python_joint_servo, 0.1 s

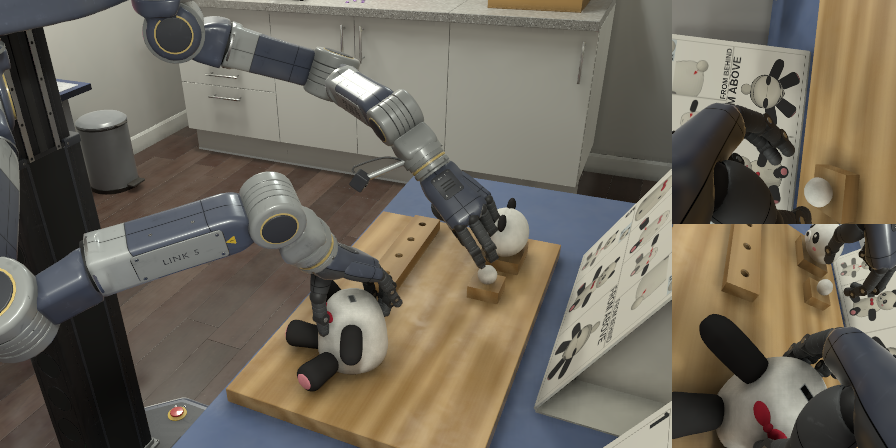R joints 34 61 -76 83 72 -65 -25, 529 -56 100, 1 -3 -100, 41 91 -2, 77, tips 15 9 124, 21 100 125, 4 101 125, -12 95 122, -28 103 103. L joints 37 68 -84 79 42 -52 -3, 648 158 115, 33 32 -89, -72 69 -1, 46, tips 15 -16 124, 24 -77 125, 7 -77 125, -10 -41 66, -22 -39 60. Torso joints 586. Base. Camera 861 -716 654, -40 78 -48, 90 44 -4
right.servo_j([0.596, 1.057, -1.321, 1.447, 1.256, -1.138, -0.444])
right.gripper.move(0.077)
right.move_thumb(0.015, 0.009, 0.124)
right.move_index(0.021, 0.100, 0.125)
right.move_middle(0.004, 0.101, 0.125)
right.move_ring(-0.012, 0.095, 0.122)
right.move_little(-0.028, 0.103, 0.103)
left.servo_j([0.640, 1.186, -1.470, 1.382, 0.731, -0.907, -0.057])
left.gripper.move(0.046)
left.move_thumb(0.015, -0.016, 0.124)
left.move_index(0.024, -0.077, 0.125)
left.move_middle(0.007, -0.077, 0.125)
left.move_ring(-0.010, -0.041, 0.066)
left.move_little(-0.022, -0.039, 0.060)
torso.move(0.586)
base.move(0.000, 0.000, 0.000)

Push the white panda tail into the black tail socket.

right.servo_j([0.542, 1.087, -1.273, 1.312, 1.453, -1.230, -0.832])
right.gripper.move(0.062)
right.move_thumb(0.016, 0.042, 0.118)
right.move_index(0.020, 0.082, 0.127)
right.move_middle(0.004, 0.090, 0.125)
right.move_ring(-0.012, 0.089, 0.122)
right.move_little(-0.028, 0.104, 0.103)
left.servo_j([0.634, 1.151, -1.500, 1.322, 0.687, -0.839, -0.099])
left.move_thumb(0.014, -0.016, 0.124)
left.move_little(-0.021, -0.039, 0.060)
